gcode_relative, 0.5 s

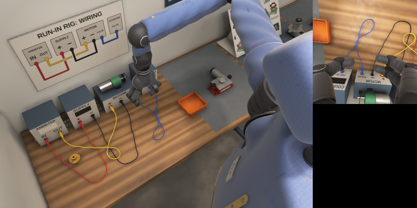R 553 -470 185, 1 0 -100, 59 81 1, 50, tips 0 -37 160, 15 35 162, -15 35 161. Base. Camera 241 258 1142, 21 -58 -79, -95 -30 -3

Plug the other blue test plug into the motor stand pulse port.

M2
